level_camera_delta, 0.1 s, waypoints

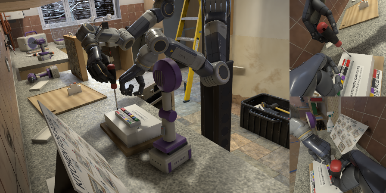R -160 263 922, 56 82 -11, -18 0 -98, 25, tips 15 28 124, 20 68 125, 4 68 125, -13 63 122, -28 65 109. L -80 337 849, 0 100 0, 98 0 -22, 0, tips 18 -37 106, 19 -57 108, 6 -43 74, -10 -40 66, -21 -39 59. Base. Camera 1402, -4 37 93, 99 10 0

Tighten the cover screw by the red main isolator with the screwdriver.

R500506500501501502486t502528490i500483496m501489496l500501500 L499501499500499500500i500500500m500500500r500500500l500500499 B500500500
